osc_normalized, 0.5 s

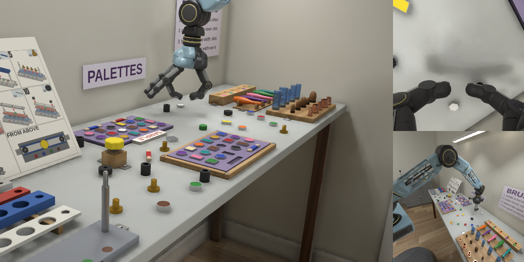R 806 -258 47, 4 3 -100, 89 45 5, 23, tips 0 -24 157, 30 124 157, 0 22 160, -30 125 157. Camera 489 1177 375, 18 -94 -29, -98 -21 6

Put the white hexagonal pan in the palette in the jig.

[0.185, -0.419, -0.070, 0.001, 0.000, 0.464, 0.70, 0.000, 0.000, 0.000, 0.000, 0.000, 0.000, 0.000, 0.000, 0.000, 0.000, 0.000, 0.000]
